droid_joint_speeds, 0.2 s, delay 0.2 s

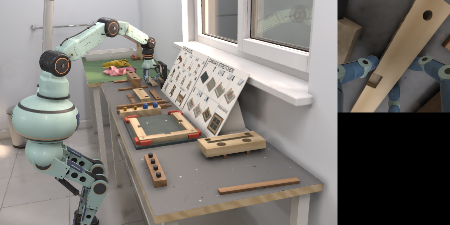R joints -34 53 57 -6 61 -143, 521 370 16, 0 1 -100, -100 1 0, 45, tips 0 -32 146, 25 16 146, -26 16 145. Torso joints 190. Base. Camera 46 -1919 585, 24 92 -32, 96 -26 -5

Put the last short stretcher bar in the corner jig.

[0.00, -0.04, 0.00, 0.00, 0.03, 0.00, 0.83, 0.000, 0.016, -0.004, 0.002, -0.005, 0.002, -0.001, -0.004, 0.001, 0.000, 0.000, 0.000, 0.00]
